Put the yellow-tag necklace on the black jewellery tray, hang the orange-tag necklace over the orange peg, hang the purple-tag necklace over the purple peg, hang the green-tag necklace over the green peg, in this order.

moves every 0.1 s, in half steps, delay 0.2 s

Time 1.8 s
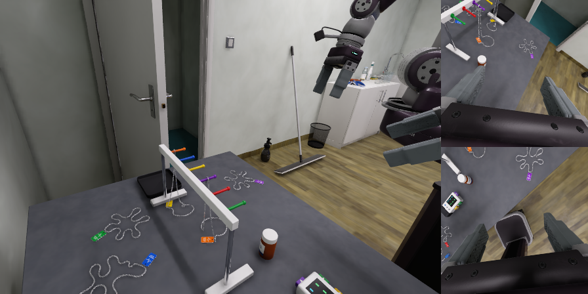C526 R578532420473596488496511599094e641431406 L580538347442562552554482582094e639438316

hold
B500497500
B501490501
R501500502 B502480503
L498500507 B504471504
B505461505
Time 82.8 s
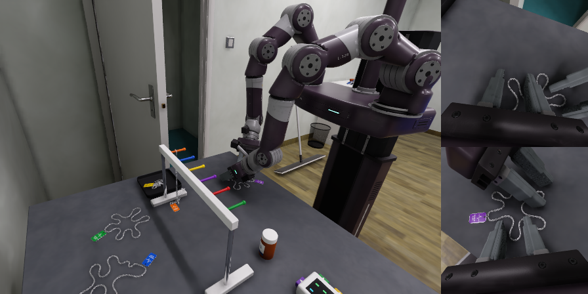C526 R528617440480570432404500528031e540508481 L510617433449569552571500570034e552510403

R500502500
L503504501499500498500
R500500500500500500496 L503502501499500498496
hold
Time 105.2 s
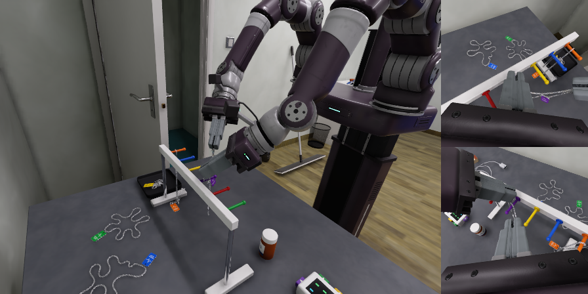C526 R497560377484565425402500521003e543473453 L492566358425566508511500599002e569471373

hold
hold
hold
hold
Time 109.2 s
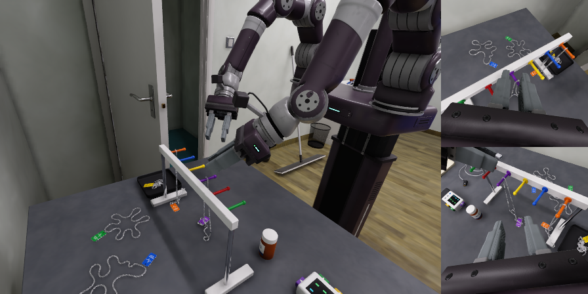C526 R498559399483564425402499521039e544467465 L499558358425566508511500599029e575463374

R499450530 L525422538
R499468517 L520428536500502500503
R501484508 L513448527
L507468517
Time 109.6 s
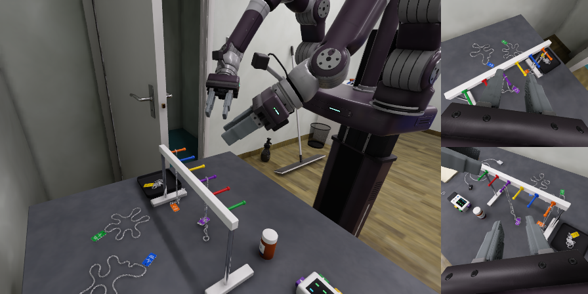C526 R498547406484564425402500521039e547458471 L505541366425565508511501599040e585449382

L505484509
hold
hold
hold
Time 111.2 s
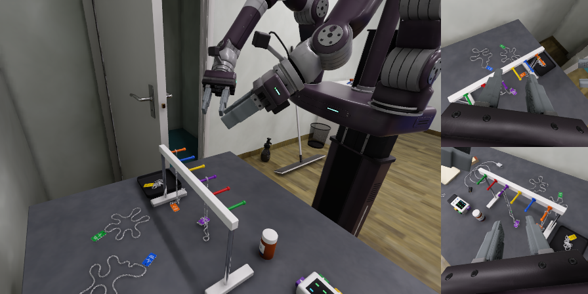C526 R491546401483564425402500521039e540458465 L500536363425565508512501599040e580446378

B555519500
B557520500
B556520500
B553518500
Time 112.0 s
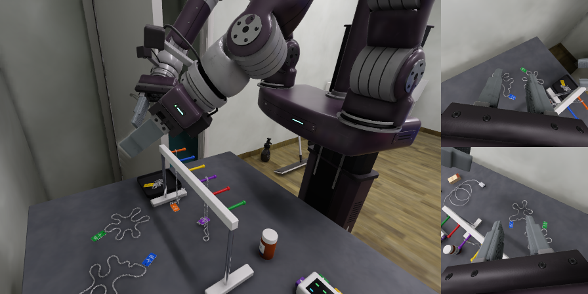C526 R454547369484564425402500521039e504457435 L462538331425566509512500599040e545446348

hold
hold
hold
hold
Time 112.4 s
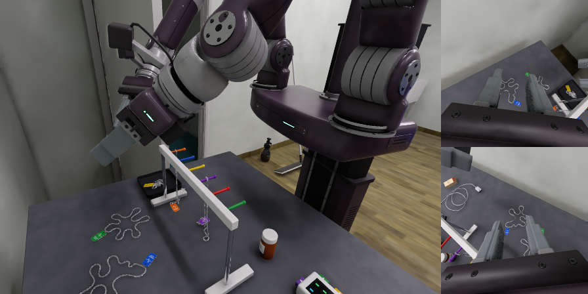C526 R451546366484564425402500521039e501457432 L459537328425565509512500599040e541446345

hold
hold
hold
hold
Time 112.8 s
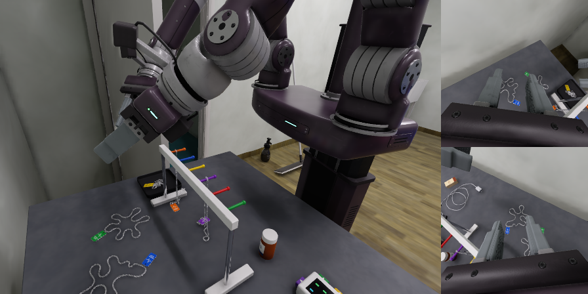C526 R450547366484564425402500521039e500458432 L459538328425566509512500599040e540446345

hold
hold
R499502515 L506510504500510500500
R494508533500498500500 L511522507500520500500
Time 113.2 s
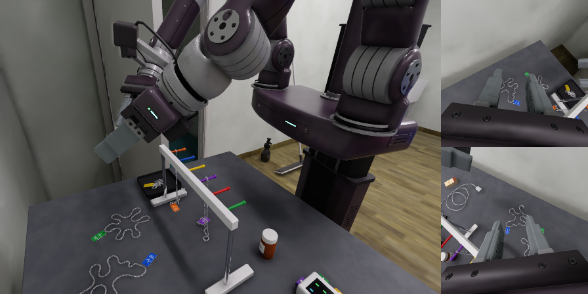C526 R451546367484564425402500521039e500457432 L459537329425566509512500599040e540446345

R489514558 L518532509500528500500
R488520581500496500500 L523538513500534500500
R486522595502496499500 L524540515500536500500
R483524602502496499500 L524542515502536499500
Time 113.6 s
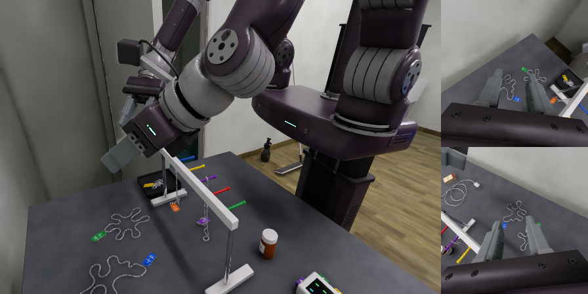C526 R448550378485564425402500519039e497458438 L462544330428566523531501595040e538450339

R483526602502496499500 L523546518502536499500
R483530598502496499506 L519552519500534500506
R482546586502494499500 L512566524500534500500
R480566567502496499516 L502580531501532502519
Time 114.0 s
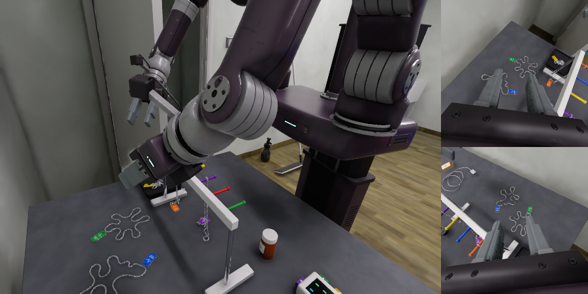C526 R444556400487565425401500516042e491462449 L466554334437566542556500583040e532459332

R483582525502498499500 L485586538501522502500
R488590481500498500512 L473586540500510500511
R490592455 L465588541500504500500
R493586446503502501511 L462584539500500500511
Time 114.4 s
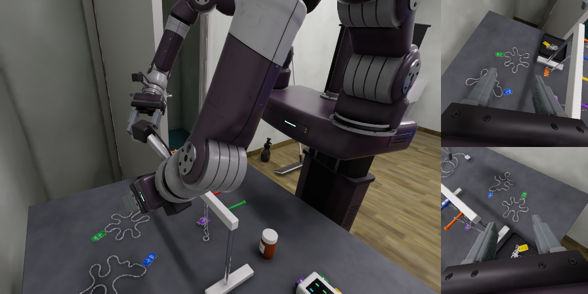C526 R440573407491565425401501513070e482476453 L463573341446566553570500572070e522475328

R497580444 L462578539
R497576446501502502504 L466572538498498501504
R498556461 L473554528
R498534475 L482532516
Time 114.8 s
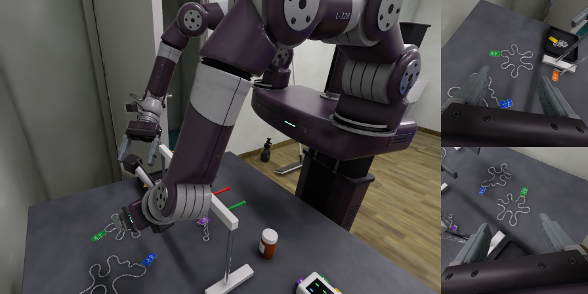C526 R438591395490566425401501513085e477492444 L455591350447566553570499571085e513492332

R501514489 L494512508
hold
R502498499
hold
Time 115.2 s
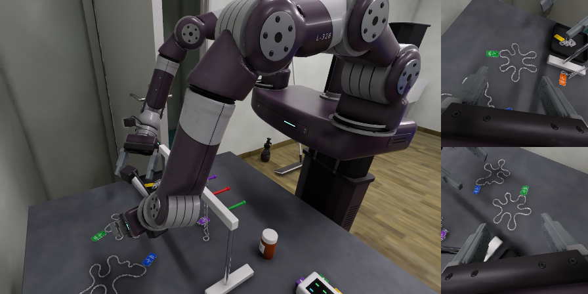C526 R438596391490566425401500514085e476497442 L452596352446566553570500572085e511496334

hold
hold
R502498499 L502498499
R501498497 L501498497
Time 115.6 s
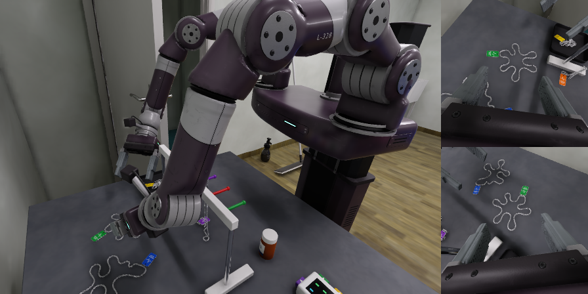C526 R438596391490566425401500514085e476497442 L452596352446566553570500572085e511496334

hold
hold
hold
R504506494500500500480 L498508507500500500479
R508518485502500499460 L493520517500500500460
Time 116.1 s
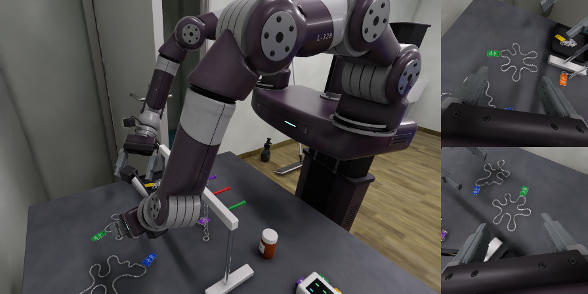C526 R438596391490566425401500514085e476497442 L452596352446566553570500572085e511496334

R512538471504498501500 L485536530500498500470
R512552460506498500490 L479550538498498501486
R512558460506500500500 L481556538
R511554469 L485554530498498501500
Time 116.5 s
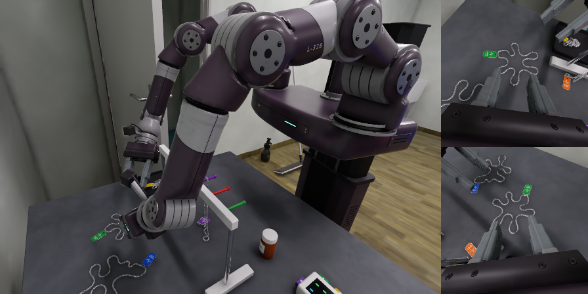C526 R440604385491568427401500513035e476504436 L449604358446566552569500572031e508504338

R507542483 L492542520
R504528494 L499528509
R504514499 L503514501500500500500
R502504499502500499500
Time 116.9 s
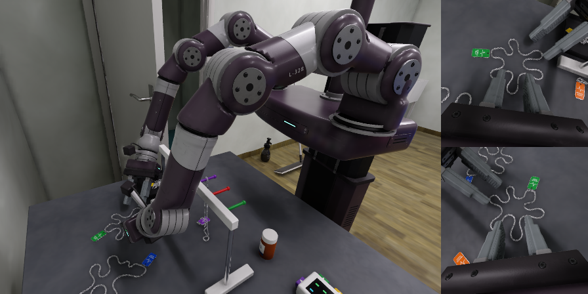C526 R441614380491569428401500513035e477513433 L446614362446566551569500572031e506514342

hold
hold
hold
hold
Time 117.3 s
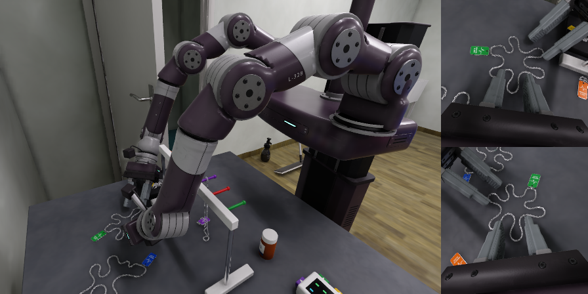C526 R441615380491570429401500513035e477513432 L446614362446566552569500572031e506515342

L503500501
R503502501 L503502501
R503504501 L501504502
R503504501 L501504502
R503506501 L502504499
R502506499 L502506499
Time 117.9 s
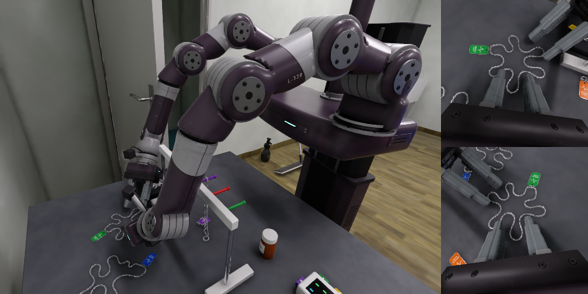C526 R441616380491570429401500513035e477514432 L446616362446566552569500572031e506516342

R502504499 L503506501
R500504500 L503506501
R501504502
R501504502
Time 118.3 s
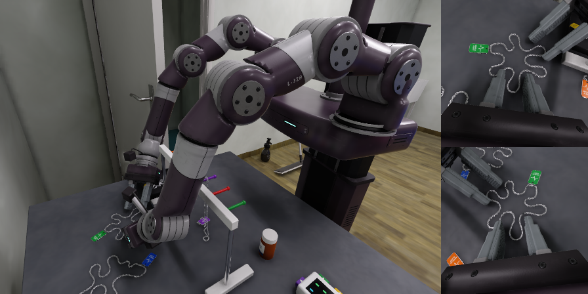C526 R441617380491570429401500513035e477516432 L446616362446566552569500572031e507517342

L503504501
L503502501
R503502501500500500496 L503502501499500498496
hold
R502500499502502499496
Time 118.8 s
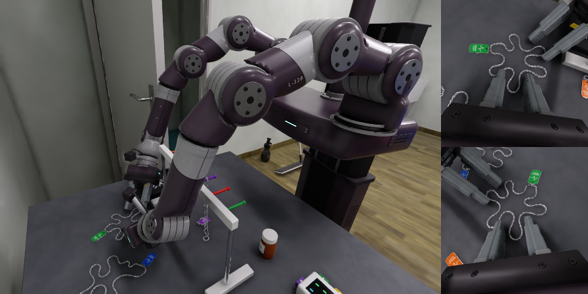C526 R441617380491569428401500513035e477516433 L446616362446566552569500572031e507517342

R502500499502502499496 L503502503500500500496
R504500499500500500500
R504500501500500500496 L503500503499500498496
R503500501
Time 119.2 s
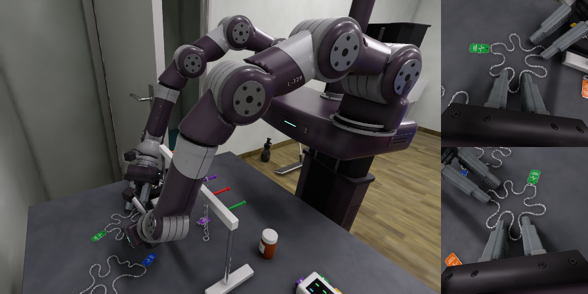C526 R441617380490570429401500513027e477516432 L446616362445566551569501572023e507517342

R500500500500500500496 L501500502500500500496
hold
R503500501500500500496 L501500502500500500496
hold
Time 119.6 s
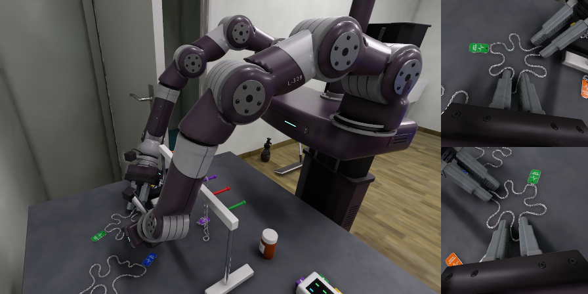C526 R441617380490569429401500513019e477516432 L446617362446566551569500573016e507517342

R502500499500500500496 L503502501500500500497
hold
R502500499500500500497 L503502503500500500497
hold
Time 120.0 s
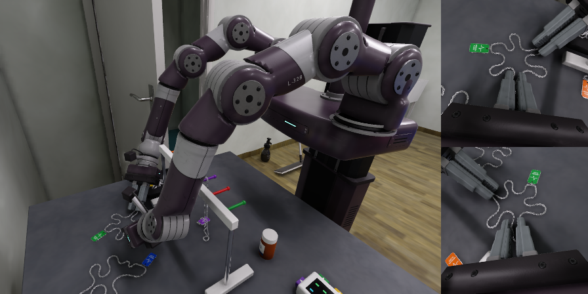C526 R441617380490569429401500513012e477516432 L446617362445566551569500573008e507517342

R502500499500500500497
hold
L501500502499500498497
hold
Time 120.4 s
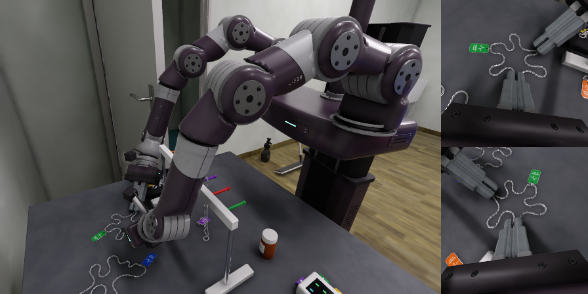C526 R441617380490570429401500513003e477516432 L446617362445566551569501573003e507517342

hold
hold
hold
L503500501501500502505
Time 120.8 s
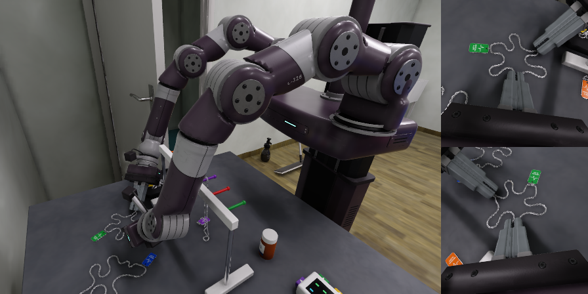C526 R441617380490569429401500513003e477516432 L446617362446567551569500573001e506516342

hold
R500498500 L502498499500500500505
R500490500 L500490500
R497480499 L497480499
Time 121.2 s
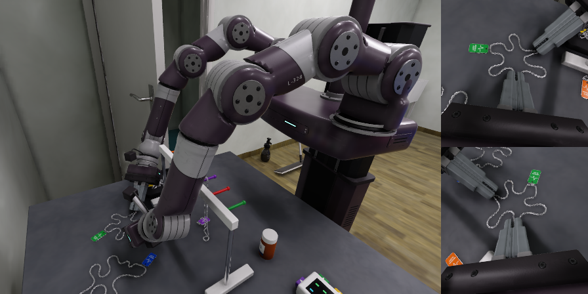C526 R441617380490569429401500513003e477516432 L446616362445566551569501573002e507517342

R495464497 L493464498
R493450498 L491450499
R491438499 L491438499
R489426497500502500500 L491428497
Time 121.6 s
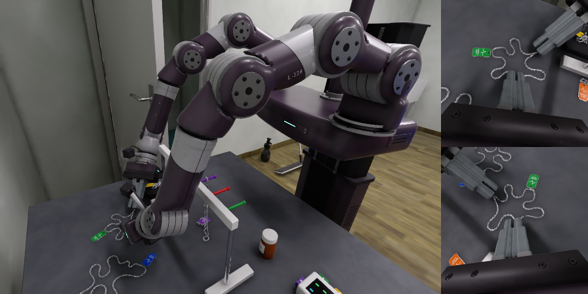C526 R440612380490570429401500513003e477510432 L445611362445567551568501573002e506510342

R489414497499504498500 L491414497502496499500
R491404497497506499500 L491402499502494499500
R495398497498508501500 L496398499500492500500
R499394498498512501500 L500394500500490500500
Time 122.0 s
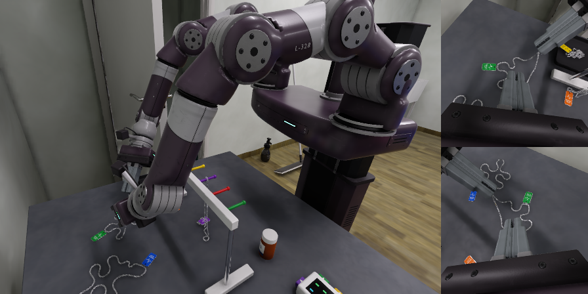C526 R437595379488569429401500516003e478494433 L443594361444566550567500575002e508494343

R502392499498514501500 L503394501500486500500
R504394501498516501500 L506394500502484499500
R507394502497518499500 L511394501502484499500
R511396501497518499500 L513396500500484500500
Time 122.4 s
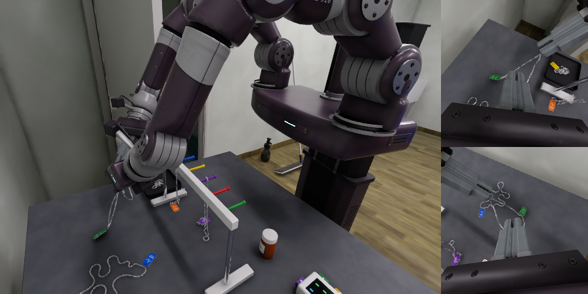C526 R436572379481568430403499526003e487474434 L443572361440566544559501581002e515473347

R513398494498516501500 L515398495500482500500
R516400484498512501500 L519402488502480499500
R519406475499506498500 L522408478502482499500
R521410466499502498500 L527410466499482498500
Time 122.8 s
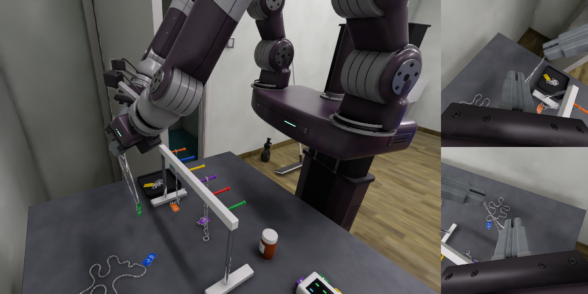C526 R439550379471567432408499538003e499457436 L446550360434566536548500588002e526455351

R523414455498498501500 L530414457499480498500
R526418445498494501500 L534420449499480498500
R530424438498488501500 L537426440499482498500
R532428431498486501500 L540428430499482498500
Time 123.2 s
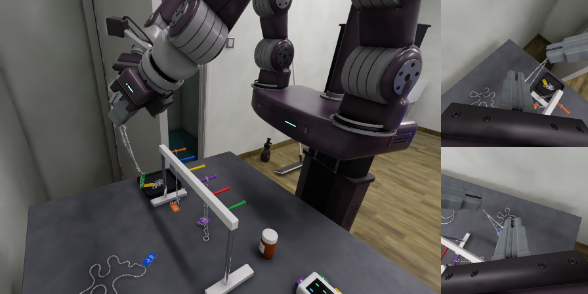C526 R443531370471567431408500539003e508447435 L452531352430566526534500594002e540443353

R534432428498484501500 L540432430499482498500
R532436431498484501500 L539436433499484498500
R529444440497486499500 L535444440499484498500
R524448450497488499500 L530452450499486498500
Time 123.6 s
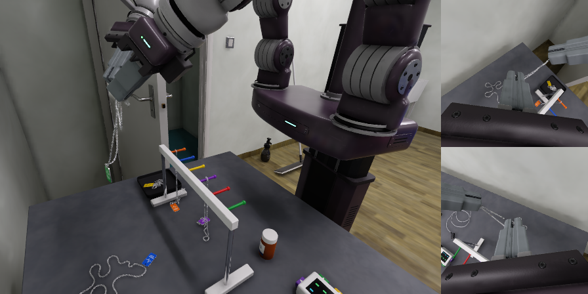C526 R450516355478566428404500529003e512443431 L461516338427567517522500598002e553436353

R519458460498490501500 L523458461499490498500
R515468470498492501500 L519468469499492498500
R512476479498494501500 L514476479500494500500
R508484487 L510484486500496500500
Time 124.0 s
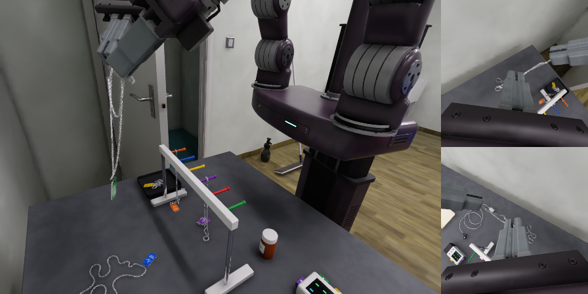C526 R455506344484566426402500521003e513442428 L467506327427568510513499599002e559433354

R504492494
L503496501498498501500
hold
hold
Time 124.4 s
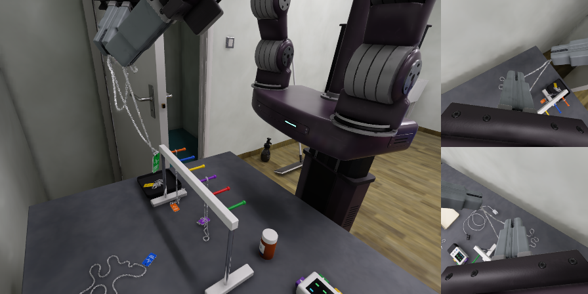C526 R456504341485565426402500519003e513442428 L468504324427568508511499599002e560432354

hold
hold
R503498503
R502498506
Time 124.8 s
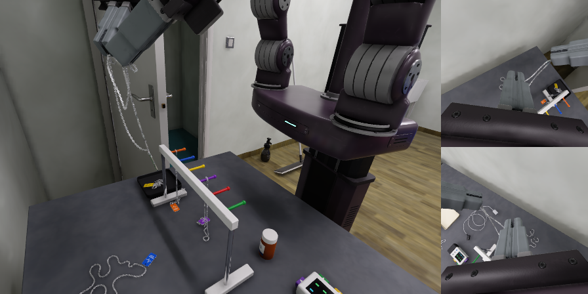C526 R456504341485565425402500519003e513442428 L468504324427568508510500599002e560432355

hold
hold
R503498501
hold
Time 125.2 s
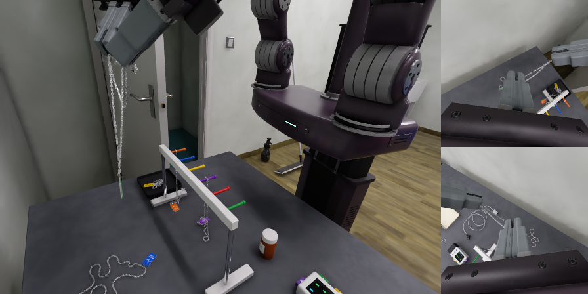C526 R456504342485565425402500519003e513442428 L468504324427568508510500599002e560432355

hold
B495501500
B484501500
B472502500
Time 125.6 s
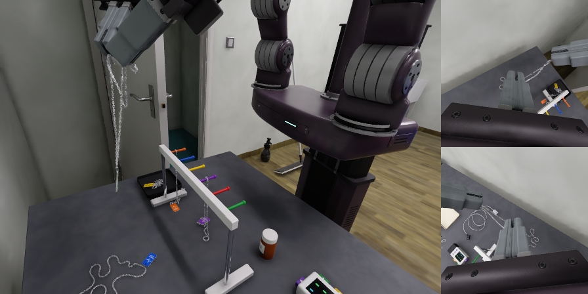C526 R456504342485565425402500519003e514442428 L468504324427568508510500599002e561432355

B461504500
L513492506 B452505500
B444505501
B439505501
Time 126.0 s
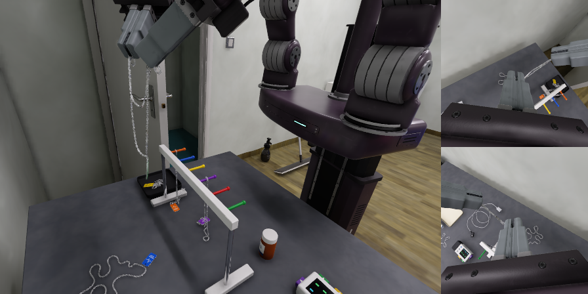C526 R469504345486565425402500519003e530442433 L481504328427568508510500599002e578432360

B436505500
B436506500
B440506501
B444505501
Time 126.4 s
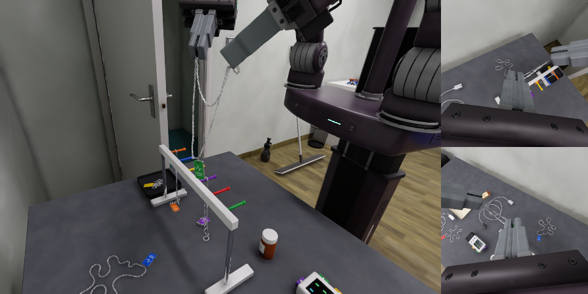C526 R496504352485565425402500519003e556442440 L508504335427568508510500599002e603432367

B450504500
B460503500
B470503500
B483502500
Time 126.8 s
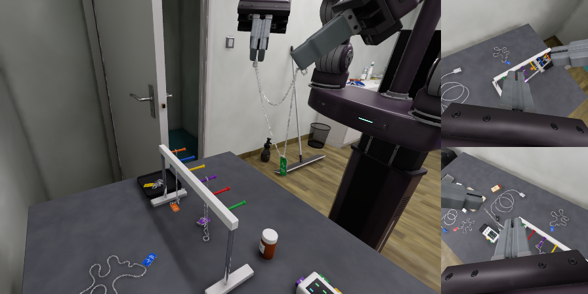C526 R519503358485565425402500519003e577442445 L531503342427567507510500600002e624432372

hold
L491504499
hold
hold
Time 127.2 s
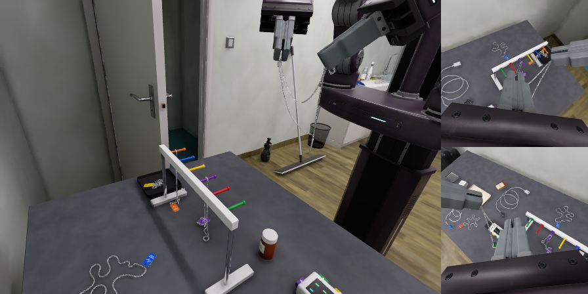C526 R525503360485565425402500519003e581442446 L538503343427567507510500600002e629432373

hold
hold
hold
hold
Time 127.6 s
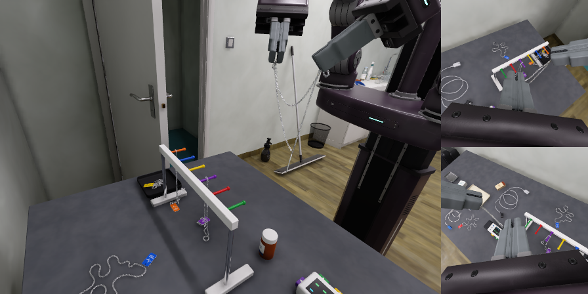C526 R524504360486565425402500519003e581442447 L537504343427568507510500600002e629432374

hold
hold
hold
hold
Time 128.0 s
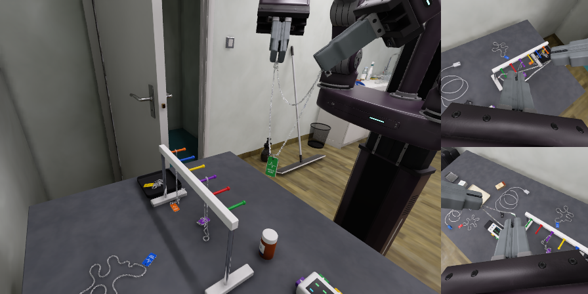C526 R524504360486565425402500519003e581442447 L536504343427568507510500600002e629432373

hold
hold
L501498502
hold
